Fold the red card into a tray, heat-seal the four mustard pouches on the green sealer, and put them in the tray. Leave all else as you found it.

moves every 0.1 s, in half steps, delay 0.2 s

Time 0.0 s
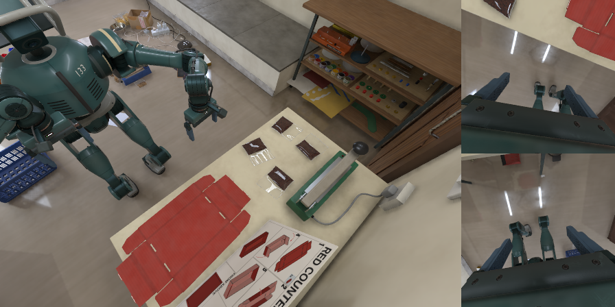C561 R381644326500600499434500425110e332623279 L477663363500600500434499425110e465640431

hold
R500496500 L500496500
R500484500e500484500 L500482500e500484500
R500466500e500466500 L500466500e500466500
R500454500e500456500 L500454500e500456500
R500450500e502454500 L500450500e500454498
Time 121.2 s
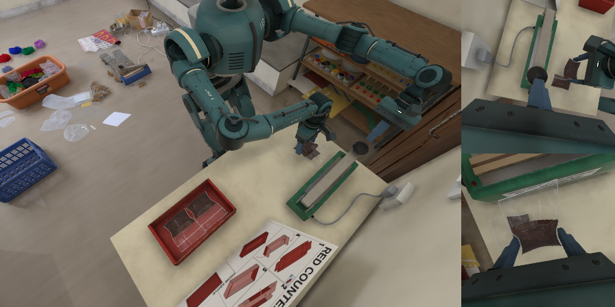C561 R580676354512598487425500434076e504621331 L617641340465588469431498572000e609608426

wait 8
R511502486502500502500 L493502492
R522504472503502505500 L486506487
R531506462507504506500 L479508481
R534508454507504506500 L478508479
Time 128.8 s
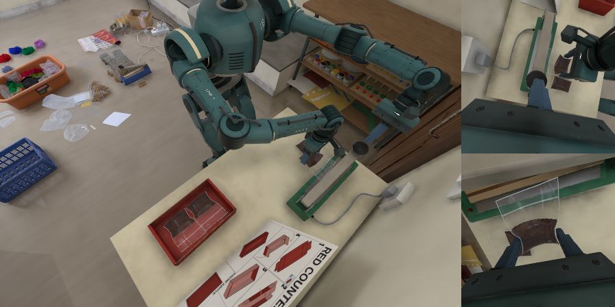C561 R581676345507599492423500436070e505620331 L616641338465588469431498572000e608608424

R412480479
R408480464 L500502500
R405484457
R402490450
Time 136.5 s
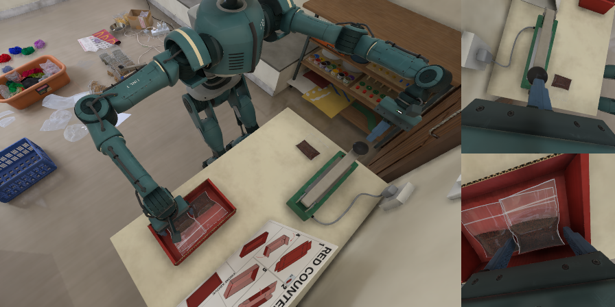C561 R461689281505600495425501434097e410615340 L617641340465588469431498572000e609608425

R515420507500494500500
R533420519502490502500
R567448541502480502500
R599480562502468502500
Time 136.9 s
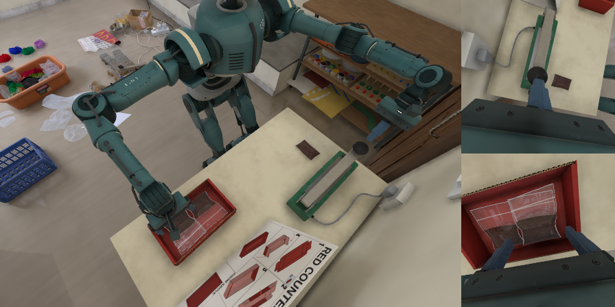C561 R461680282505600495425500433105e409614341 L617641340465588469431498572000e609608425

R614498571502462502500e540502466
R618502572500460502500e550500459 Le500496502
R618502572500462500500e561502456
R616500572502462500500
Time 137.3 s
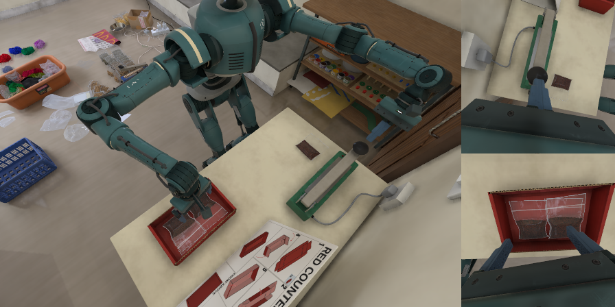C561 R481671294504600496442499419110e414614336 L617641340465588469431498572000e609608425

R616500572502462502500
R618502572502462502500
R616500572502462500500
R616500572502462500500e613506469
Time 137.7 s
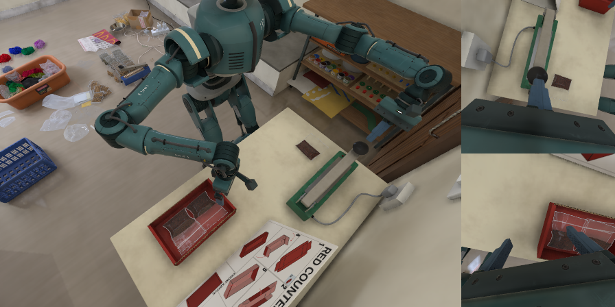C561 R506671310504600497468499405110e430616326 L617641340465588469431498572000e609608425

R616500572500462500500e622498477
R616500572500462500500
R616500572502462500500
R616500572502462500500
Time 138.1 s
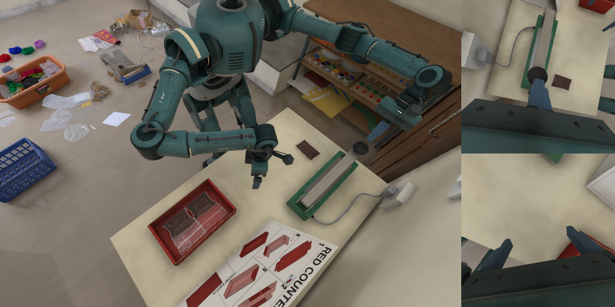C561 R531671325503600498496499400110e454617319 L617641340465588469431498572000e609608425

R618500572500460500500
R616500572500462500500
R616500572500462500500e625496547
R614502569500462500500e620492558
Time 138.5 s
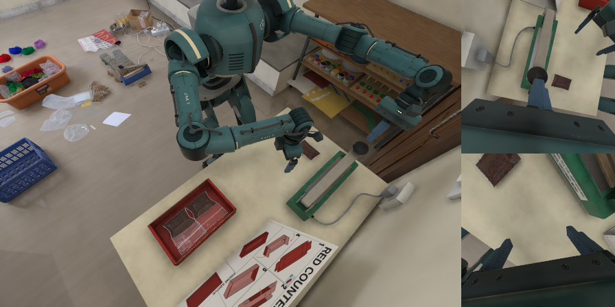C561 R553671340502600500521500402110e483618321 L617641340465588469431498572000e609608425

R614504569500464500500
R605510563500466500500
R572526544500476500500
R537538520500488500500
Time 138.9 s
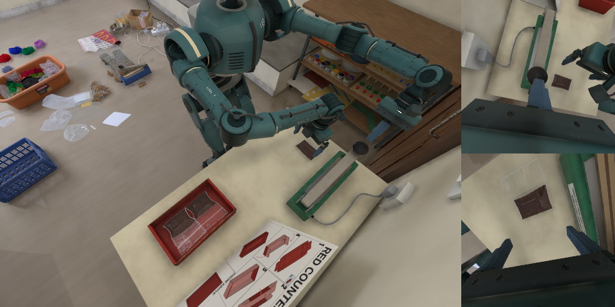C561 R581671357500600500551500414110e509617334 L617641340465588469431498572000e609608425

R514530503
hold
hold
hold
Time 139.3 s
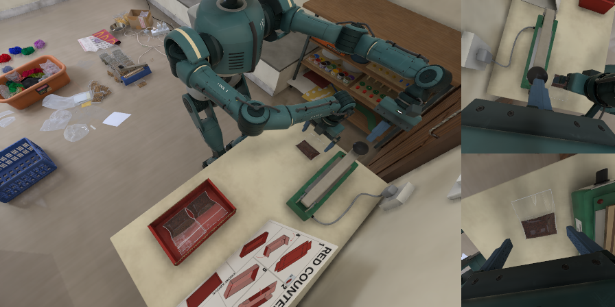C561 R592677364499600500561501421110e519620343 L617641340465588469431498572000e609608425

hold
R498518500500498500500
R497536497500496500500
R495552495500496500500
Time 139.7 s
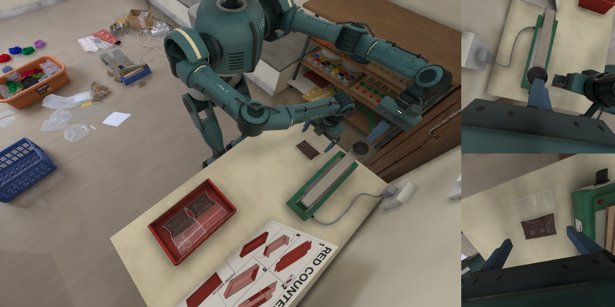C561 R592677363500600500561500421110e519621343 L617641340465588469431498572000e609608425

R493558494500496500500
R495552497500496500500e496520501
R498542500
R500530500
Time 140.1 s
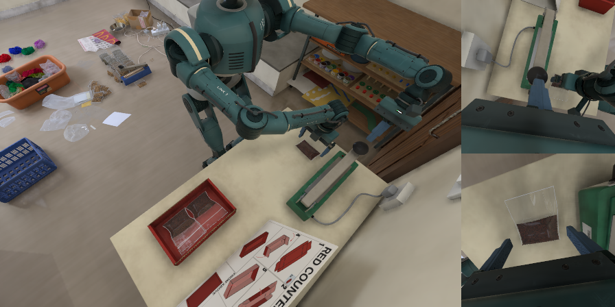C561 R591687363499600500563501422110e518626343 L617641340465588469431498572000e609608425

R500524502
R500512500
hold
R500504500
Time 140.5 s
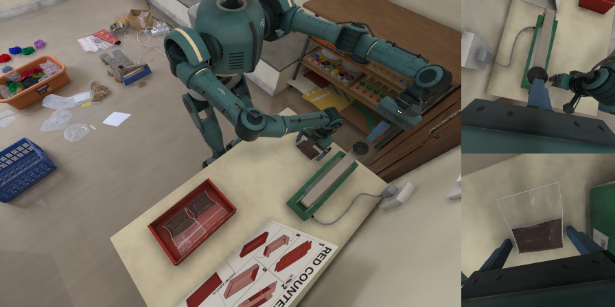C561 R591695363500600500564500423110e518629344 L617641340465588469431498572000e609608425

R500504500500500500488
hold
hold
hold
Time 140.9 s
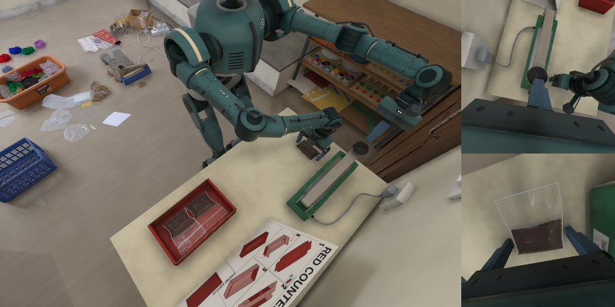C561 R591695363501600499564499423101e518629344 L617641340465588469431498572000e609608425

R498504500502500500489
hold
hold
hold
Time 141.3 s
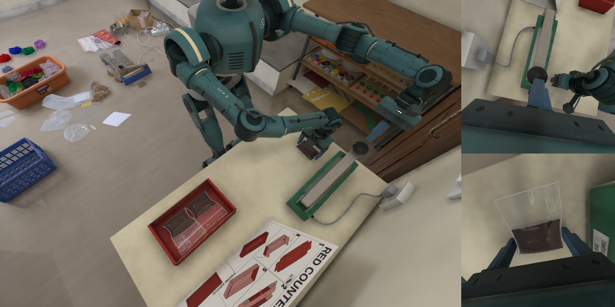C561 R591695362501600500564499423087e518629344 L617641340465588469431498572000e609608425

hold
R500502502502500502490
hold
hold
R497504503502498502497
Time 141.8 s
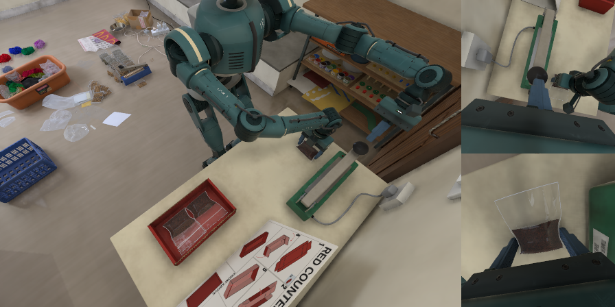C561 R591695362501600500564499423079e518629344 L617641340465588469431498572000e609608425

hold
hold
R497500503502500500500
R497494503504500499500
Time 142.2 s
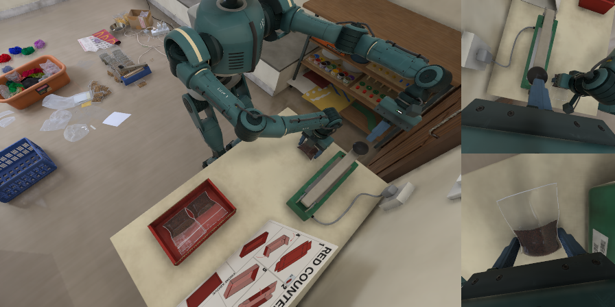C561 R591695362501600500564499423076e518629344 L617641340465588469431498572000e609608425

R500482502505500497500
R502468500508500493500
R500468498508500493500
R500484498
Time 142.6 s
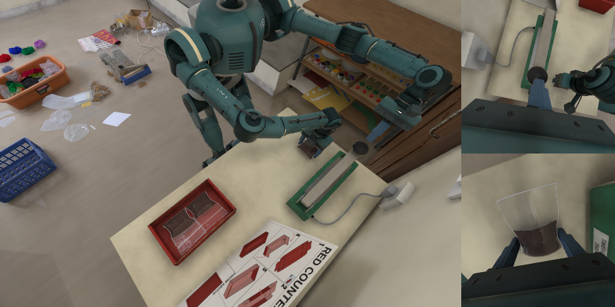C561 R590694363501600501564500423076e517629342 L617641340465588469431498572000e609608425

R500496500500500498500
hold
hold
hold
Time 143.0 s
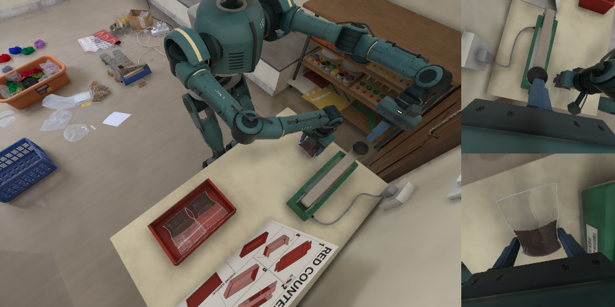C561 R591689363505600505564500423076e515628340 L617641340465588469431498572000e609608425

R500484498503500497500
R500466498506504493500
R497456497506518491500
R493456494506532491500e471480473
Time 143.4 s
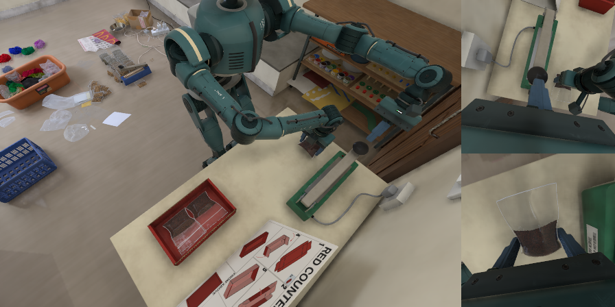C561 R591689363506600505564500423076e514627339 L617641340465588469431498572000e609608425

R490466492506542493500
R488480491503546495500
R488490491500546498500
R490492492500546500500
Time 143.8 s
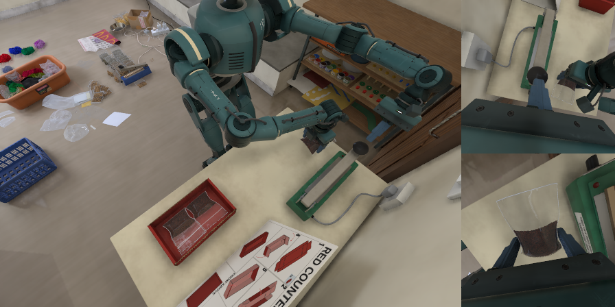C561 R589679361514599507546500411076e509624334 L617641340465588469431498572000e609608425

R490494492500548500500
R488496489500548500500
R488498491500548500500
R488498491500548500500e495490495
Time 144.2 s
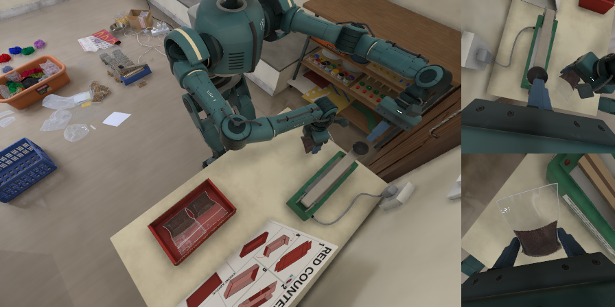C561 R587677359517598502512500401076e506624332 L617641340465588469431498572000e609608425

R488498491500546502500e498492498
R490496492500546500500e497496497
R490498492500546500500
R488496489500548500500
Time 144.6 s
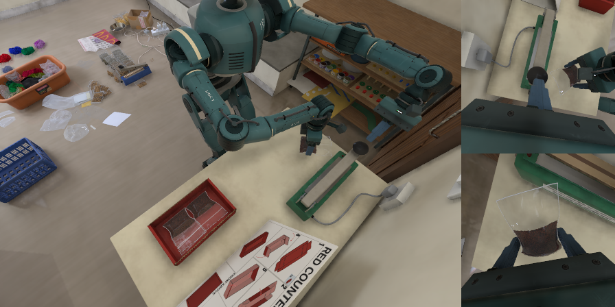C561 R584677357517598496477500403076e504623331 L617641340465588469431498572000e609608425

R488496491500548500500
R488496491500546500500
R489498494500540502500
R493498494500534502500
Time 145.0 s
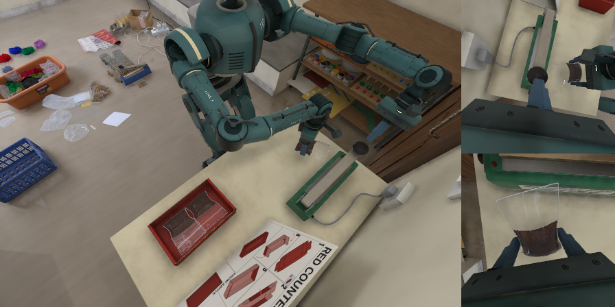C561 R581676355515598491444501417076e504623331 L617641340465588469431498572000e609608425

R497498497500520500500
hold
hold
hold
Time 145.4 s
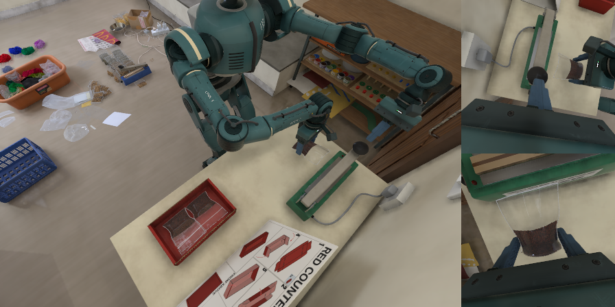C561 R580676354512599487426500433076e504623331 L617641340465588469431498572000e609608425

R508508491502500502500
R516514481505500505500
R524518472507500506500 L493502494
R528516465507500506500 L486506487
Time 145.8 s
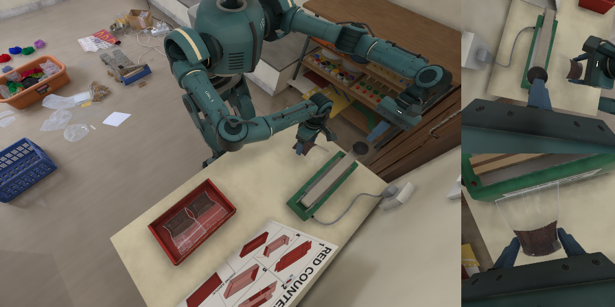C561 R580676353511599488425500433076e504623331 L617641340465588469431498572000e609608425

R529510459 L479508481
R530502457 L478508479
R526500456500500500500 L479508481
R519500457 L484506486
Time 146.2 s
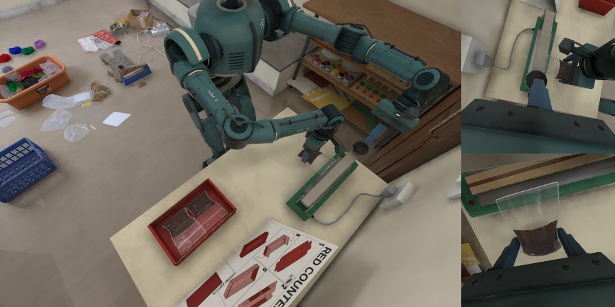C561 R585679347507599492425500433076e508625334 L615642338465588469431498573000e608608423

R514500464 L491504492
R510498473e507490504
R505498487
hold
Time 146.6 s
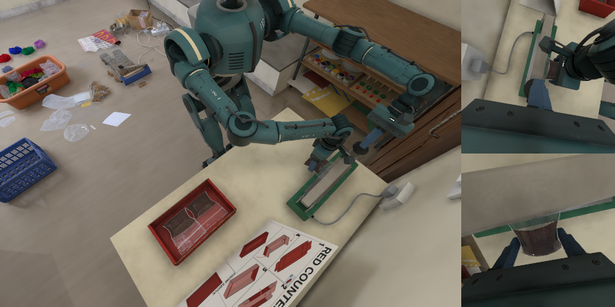C561 R590680338507599493425500433076e511624336 L611643334465588469431498572000e606609421

R500500500
hold
L502502500
L503514503
L507528508
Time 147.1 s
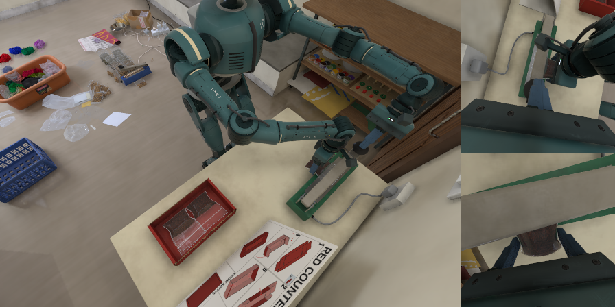C561 R591679335507599492425500433076e512623336 L611643334465588469431498572000e606609421

L510540510
L514552511
L514558511e511524515
L512556511
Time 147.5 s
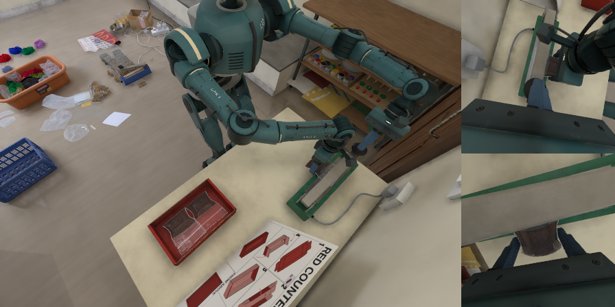C561 R591679336507599492425500433076e512623336 L613649336465588468431499572000e607612423

R500500498 L509548508
L505540505
L503536503
L502536502
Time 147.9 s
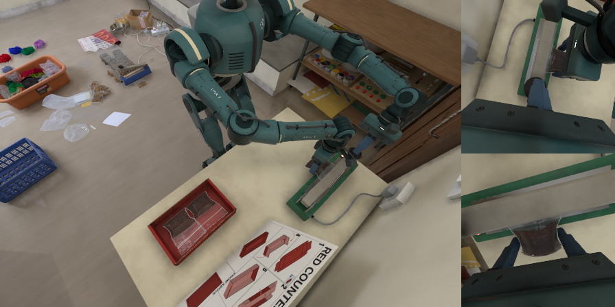C561 R591679336507599492425500433076e512623336 L614658337465588468431499572000e609617425

L502538502
hold
hold
hold
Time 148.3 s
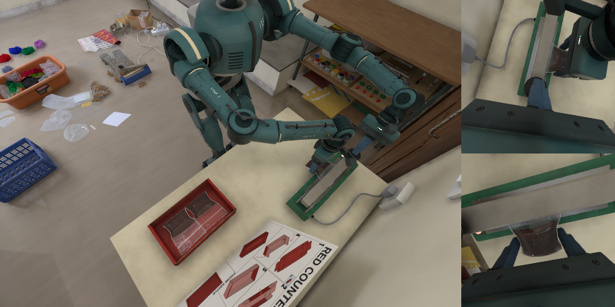C561 R591679336507599492425500433076e512623336 L615659337465588467431500573000e610618426

hold
hold
hold
hold
hold
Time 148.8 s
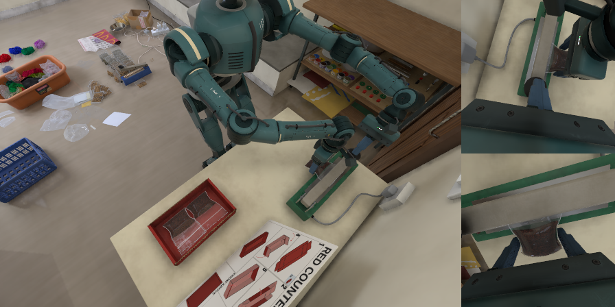C561 R591679336507599492425500433076e512623336 L615659337465587467431500573000e610618426

hold
hold
hold
hold
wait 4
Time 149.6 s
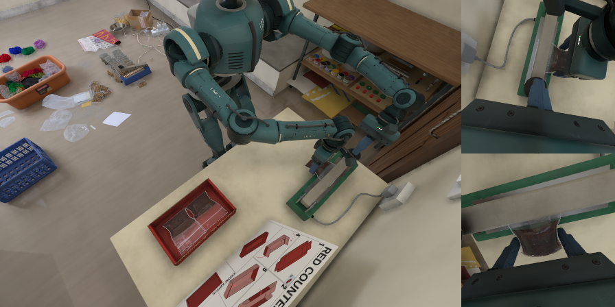C561 R591679336507599492425500433076e512623336 L615659337465587467431500573000e610618426

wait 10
R502502498500500500495 L500514500
L498490498
R502502498500500500494 L493464494
L488444489
R500500500 L486448489
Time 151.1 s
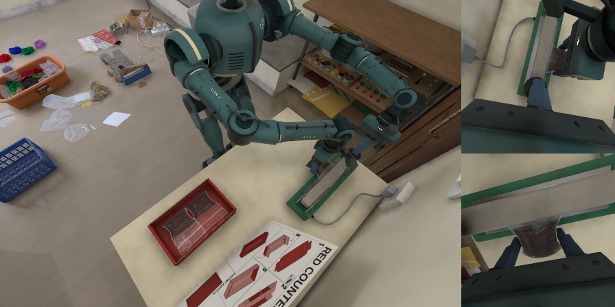C561 R591679335507599492425500433071e512623336 L614658337465588468431498573000e609617425

R498500502 L488452489
R487498512 L498462498
R477496524 L511468515502498500540
R464494533 L519460543504492499540e533476546
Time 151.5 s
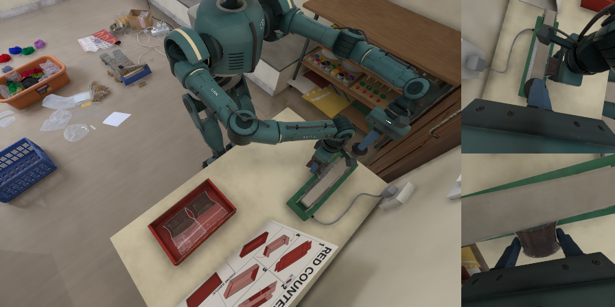C561 R591679336507599492426500433070e511623336 L612646335465588468431499573000e607611422

R455490539 L517452571509488496540e550476574
R440484534 L499460592513480495540
R428480519 L479478600518474494534
R417476495 L468486604520470492500
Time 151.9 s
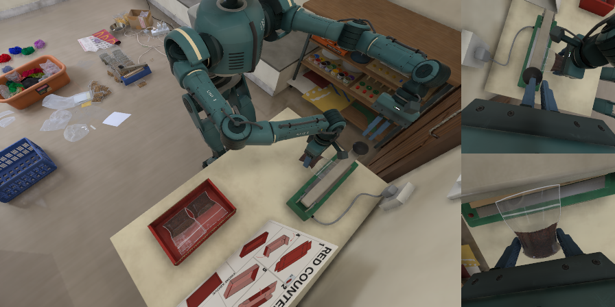C561 R584678342508599492426500433070e505623332 L615637344468590470427497569017e613606430

R411474477 L466486603522470492500
R405476465502500502500e408484464 L465486605522470494500e521480572
R402480459e404482471 L468488602522472494500e514478566
R400488452502500502500 L470488592520476494500
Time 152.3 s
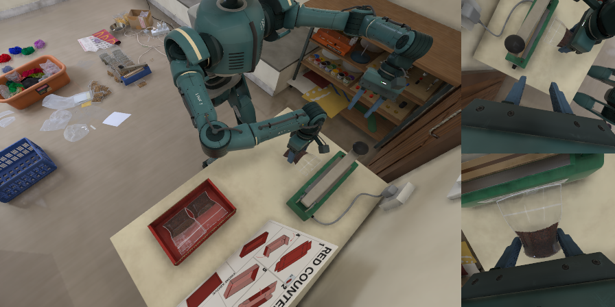C561 R567673342508599492426500433070e490622324 L609633366479595477414493551051e622605449

R396494449 L476490575515480495500
R395498447 L485496542511488498500
R393500446502500502500 L495498515
R397502447502498502500
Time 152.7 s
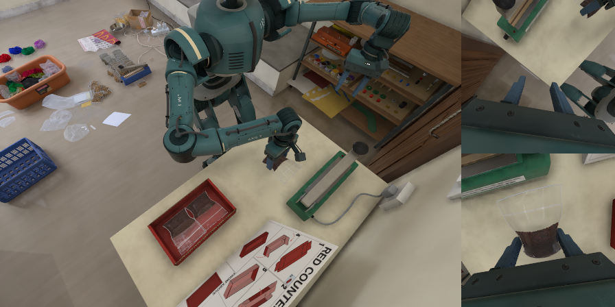C561 R545670333507599492426500433070e467620319 L603631385487598487406492534051e624601462

R397502445502498502500 L500500498500500500500
R395500445
R397500447502500502500
R395500447
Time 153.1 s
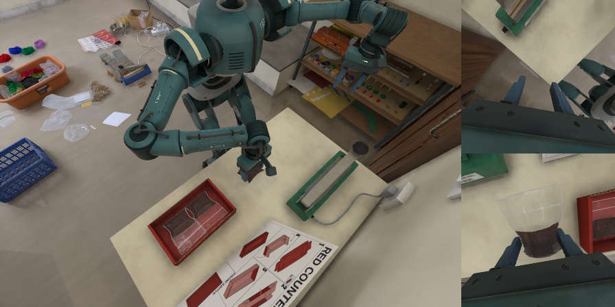C561 R522670321507600493426500432070e443619322 L602631387487599488405491531051e624601463

R397502447502500502500
R397500447
R401500448502498502500
R412500454
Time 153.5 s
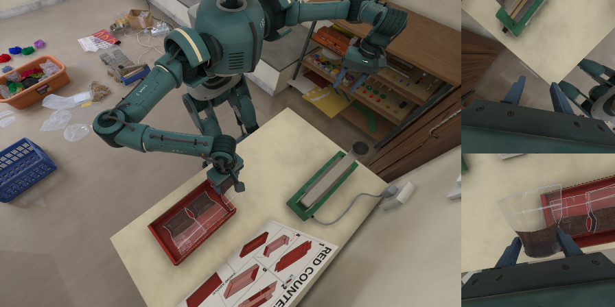C561 R499670309506600494426500432070e423616330 L602631387487598488405491531051e624601463

R432500465
R461500479
R487500493
hold
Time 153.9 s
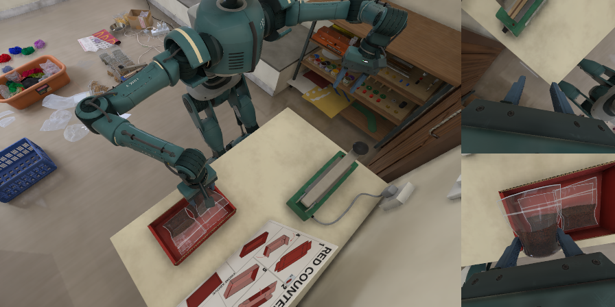C561 R482670300505600495427500432070e411614339 L602631387487598488405491531051e624601463

hold
R500500500
hold
hold
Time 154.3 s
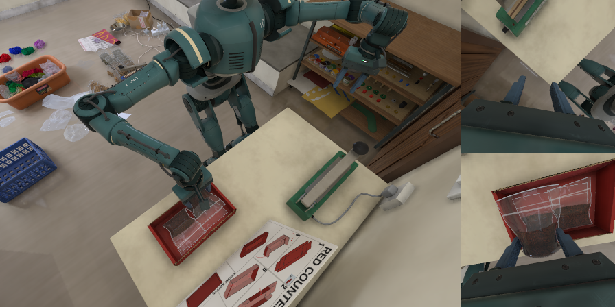C561 R479670298505600495427500432070e411613339 L602631387487599488405491531051e624601463

hold
R500518500
R500536500
R500550500
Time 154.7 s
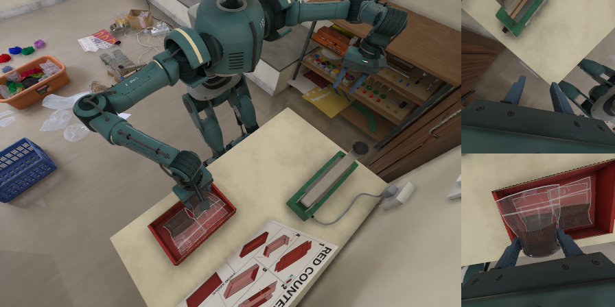C561 R479670298505600495427500432070e411613339 L602631387487599488405491531051e624601463

R500556498
R500554498
R500546500
R500534502
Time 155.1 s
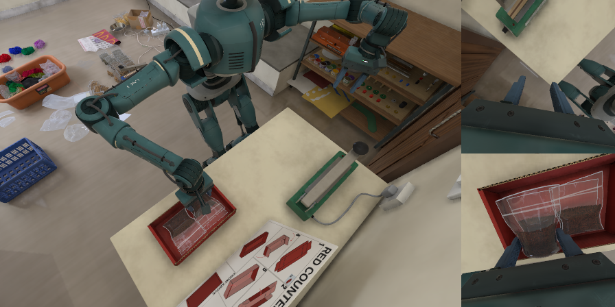C561 R479680298505600495427500432070e411615339 L602631387487599488405491531051e624601463

R498524500500500500527
R500512500
hold
hold
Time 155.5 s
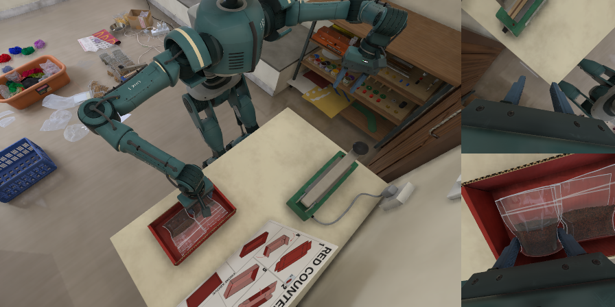C561 R479689298505600495427500432080e412616338 L602631387487599488405491531051e624601463

hold
hold
hold
hold
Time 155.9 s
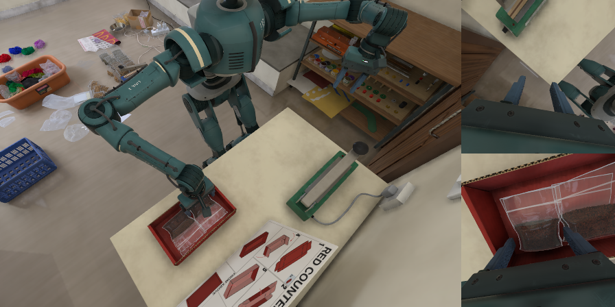C561 R479689298505600495427500432097e413616338 L602631387487599488405491531051e624601463

R500476500
R500450500
R500428500
R498420500500500500513
R487416503
